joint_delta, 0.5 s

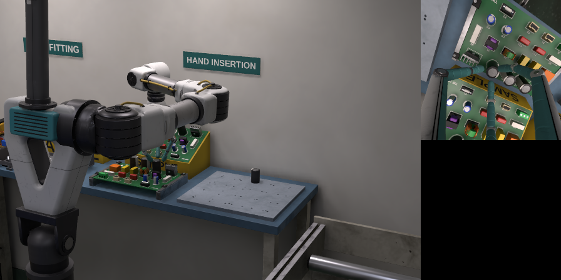R joints 94 12 -87 84 88 -92 -17, 640 61 886, 1 1 -100, 2 100 1, 34, tips 0 -23 199, 20 12 199, -20 12 199. Torso joints 282. Base. Camera -1133 -1052 1604, 85 43 -30, 46 -89 0

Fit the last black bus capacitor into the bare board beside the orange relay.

R525613509481523477609502t500500500i500500500m499500500 B500500500
